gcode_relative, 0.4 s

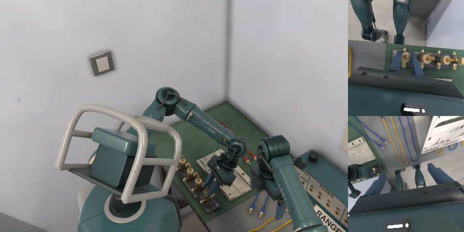R 413 -51 268, 0 0 -100, 0 -100 0, 110. L 343 183 84, -57 2 -82, 4 100 0, 25. Base. Camera -5 -517 1096, 26 73 -64, 92 -39 -8

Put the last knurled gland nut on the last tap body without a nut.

T2 G91 G1 X0.4 Y0.1 Z-2.7 A0.0 B0.0 C0.0 S13.8
